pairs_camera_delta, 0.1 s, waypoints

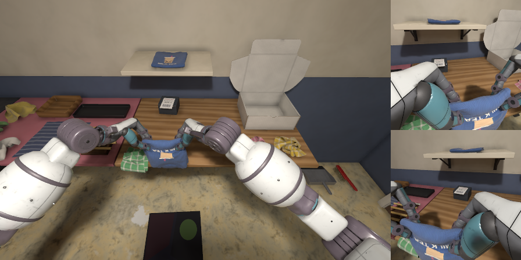R -67 53 711, -56 58 59, -4 -73 69, 6, tips 20 40 154, 30 67 155, 6 67 155. L -191 50 708, 55 57 61, -1 73 -68, 7, tips 19 -38 154, 29 -65 155, 5 -65 155. Base. Head 0 43. Camera 1504, 0 -73 -68

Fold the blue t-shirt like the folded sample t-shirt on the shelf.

R: position x=+2 y=+30 z=+8 rotation rx=-5.5 ry=+0.0 rz=+0.1 grip=-6 thumb thumb_x=+3 thumb_y=+18 thumb_z=-5 index index_x=-1 index_y=-12 index_z=-4 middle middle_x=+1 middle_y=-5 middle_z=-3 | L: position x=-1 y=+30 z=+9 rotation rx=-5.5 ry=+0.3 rz=+0.2 grip=-7 thumb thumb_x=+3 thumb_y=-20 thumb_z=-5 index index_x=+0 index_y=+12 index_z=-4 middle middle_x=+1 middle_y=+7 middle_z=-3 | base forward=+0 left=+0 turn_left=+0.0 | head pan=-0.1 tilt=+0.0
